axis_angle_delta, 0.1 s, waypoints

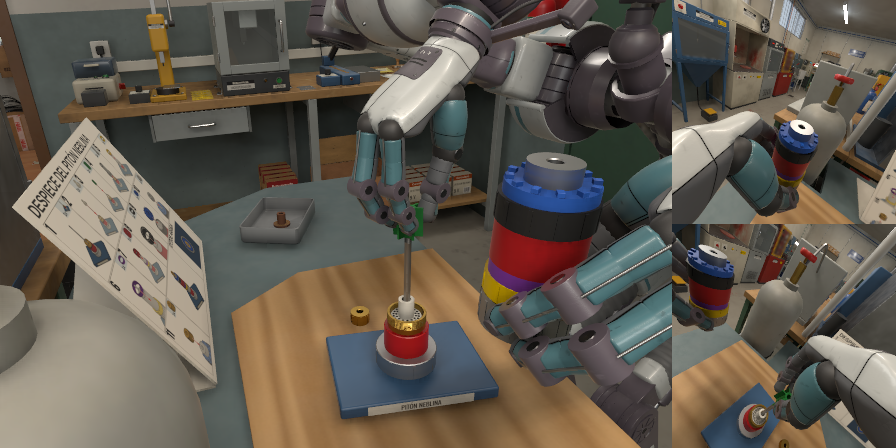R 698 160 225, -1 -1 -100, 100 7 -1, 14, tips 21 39 153, 33 70 154, 9 75 154. L 735 363 244, 46 -58 -67, -78 -62 0, 50, tips 21 -22 153, 33 -92 155, 8 -93 155. Camera 959 557 427, -37 -83 -41, -91 42 -4

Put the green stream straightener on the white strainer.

right position: 0.0 0.0 -3.0; rotation: -0.36 -0.19 0.91 0.3; gripper: 0.0; thumb: 0.0 0.8 -0.2; index: -0.1 -0.5 -0.2; middle: -0.1 -0.4 -0.2
left position: 0.0 0.0 0.2; rotation: -0.09 -0.02 1.00 0.7; gripper: 3.5; thumb: 0.4 -2.9 -0.7; index: -0.1 1.6 -0.3; middle: 0.0 1.3 -0.3
